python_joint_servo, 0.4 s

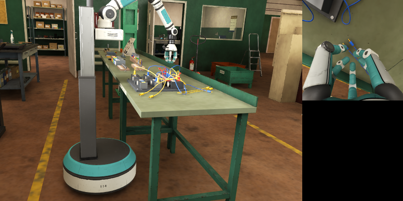R joints -11 50 94 -6 39 -51, 609 94 1003, -3 -7 -100, 38 92 -8, 41, tips 0 -36 146, 15 -5 147, 14 20 147, -14 20 147, -15 -5 147. Torso joints 893. Base. Camera -137 -2013 1259, 26 93 -26, 97 -26 4
arm.servo_j([-0.196, 0.872, 1.635, -0.103, 0.683, -0.897])
arm.gripper.move(0.041)
arm.move_thumb(0.000, -0.036, 0.146)
arm.move_index(0.015, -0.005, 0.147)
arm.move_middle(0.014, 0.020, 0.147)
arm.move_ring(-0.014, 0.020, 0.147)
arm.move_little(-0.015, -0.005, 0.147)
torso.move(0.893)
base.move(0.000, 0.000, 0.000)

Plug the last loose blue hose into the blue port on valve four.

arm.servo_j([-0.213, 1.022, 1.511, -0.105, 0.656, -0.902])
arm.move_thumb(0.000, -0.037, 0.146)
arm.move_index(0.016, -0.005, 0.146)
arm.move_middle(0.014, 0.019, 0.147)
arm.move_little(-0.015, -0.006, 0.147)
